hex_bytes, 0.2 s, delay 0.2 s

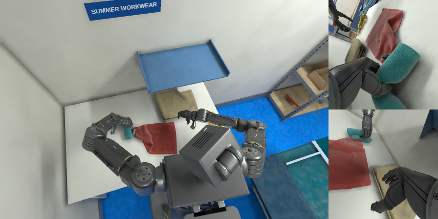R 195 1087 492, 0 100 0, -79 0 62, 61, tips 12 2 105, 18 76 105, 3 76 105, -10 77 102, -23 78 91. L -210 1171 476, -18 96 23, -98 -16 -10, 22, tips 13 -22 104, 18 -57 105, 3 -56 105, -10 -51 102, -23 -53 92. Base. Camera 1214, 5 88 47, 100 -6 0

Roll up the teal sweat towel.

8008008008008008003CA80080080080080080080080080080080080080080080080379B7F68297C792EBD7800800800800800800800800800800800800800800800800800800
